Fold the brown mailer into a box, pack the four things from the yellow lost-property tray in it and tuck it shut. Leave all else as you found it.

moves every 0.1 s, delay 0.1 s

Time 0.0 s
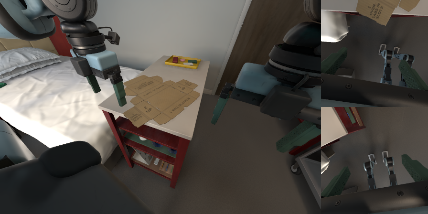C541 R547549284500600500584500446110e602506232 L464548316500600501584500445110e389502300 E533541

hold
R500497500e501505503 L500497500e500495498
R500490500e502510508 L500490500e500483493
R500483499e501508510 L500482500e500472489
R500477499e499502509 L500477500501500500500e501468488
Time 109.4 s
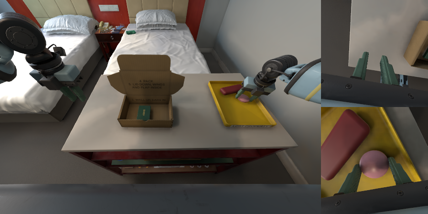C551 R616610353505599516594500467058e631544269 L426575320501600501600499498026e373536265 E500552

hold
R500500500500500500494
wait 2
R499477499500508500500
R495455498500517500500
R482457492500521500500
R467472486500521500500e498487503
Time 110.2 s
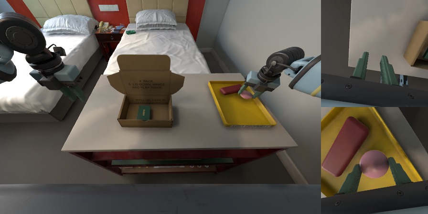C551 R615601352507598516590500456057e632541269 L426575320501600501600499498026e373536265 E500552

R457485482499521500500e495489506
R452492480499520500500
R450496479500519500500
R450496479500519500500
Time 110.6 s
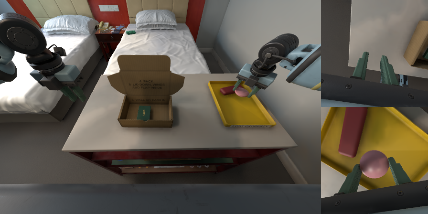C551 R598593345512598512571500430057e630537271 L426575320501600501600499498026e373537265 E500552

R450495479500520501500
R450495479500520501500
R449495479499519500500e480494519
R450495479499519500500
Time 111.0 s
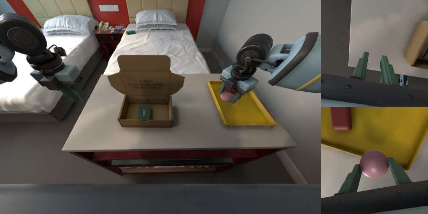C551 R579591337515598510551501414057e624536277 L426576320501600501600499498026e373537265 E500552

R450494479500520500500
R449494480500520501500
R449496482500522501500
R449497485500523500500
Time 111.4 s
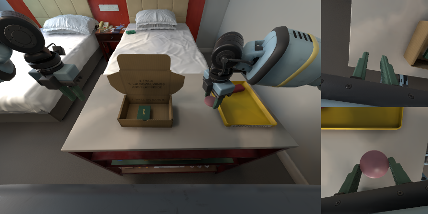C551 R554587326517598504520500402057e612533286 L426574320500600501600500498026e373536265 E500552

R447497489500515500500
R446498494e456495518
R446499498
R445500503
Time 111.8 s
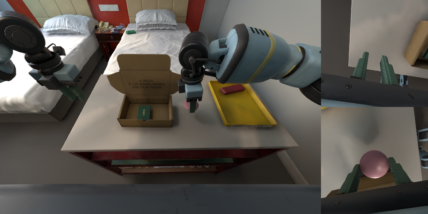C551 R531586320518598500498500400057e594532295 L426575320500600501600500498026e373536265 E500552

R446502505
R448504506
R460517505
R474533504
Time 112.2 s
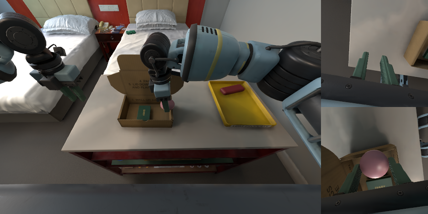C551 R507587322518598500498500400057e571533300 L426575320500600501600500498026e373536265 E500552

R488546503
R497550502
R500537500500500500500
R500520500
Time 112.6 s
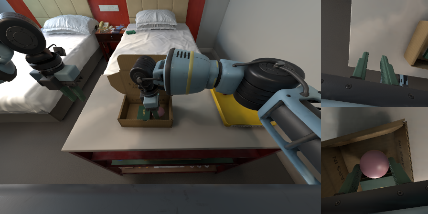C551 R499605323518598500499500400057e563543300 L426575320501600501600500498026e373536265 E500552

R501508500
hold
hold
R500501500500500500510
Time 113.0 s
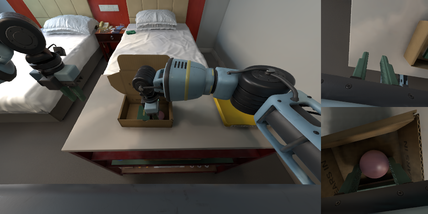C551 R500610323518598500499500400057e563545300 L426575320501600501600499498026e373536265 E500552

R500501500500500500509
hold
hold
R500487500
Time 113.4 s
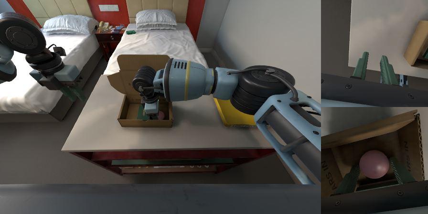C551 R500611323518598500499500400066e563546300 L426575320501600501600499498026e373536265 E500552

R500465500
R504451500
R512450498
R526462497
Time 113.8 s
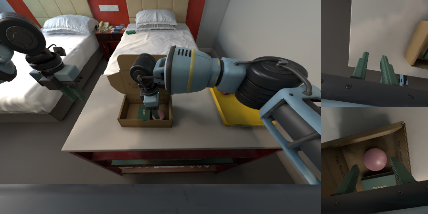C551 R500598323517598500499501400066e565539300 L426575320501600501600499498026e373536265 E500552

R541479496
R551492495e550492493
R554498495
R553500498
